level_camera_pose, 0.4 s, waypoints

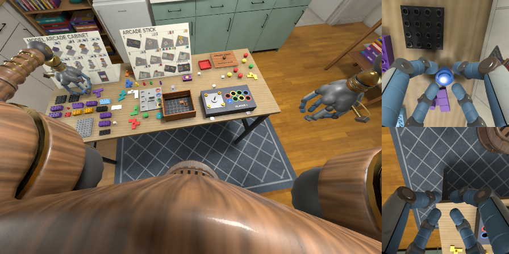R 558 522 306, 0 100 0, -77 0 63, 30, tips 0 -25 178, 25 0 179, 0 25 179, -24 0 178. L -737 693 596, 0 100 0, -84 0 54, 42, tips 0 31 179, 31 0 179, 0 -30 179, -31 0 179. Base. Camera 1521, 0 91 41, 100 1 0
R639630326500600500423500563030t500500500i500500500m500500500r500500500 L316673399500600500416500554042t500500500i500500500m500500500r500500500 B500500500

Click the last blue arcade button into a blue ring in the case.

R639630326500600500423500564030 L316673399500600500416500554031t500495500i494500500m500505500r506500500
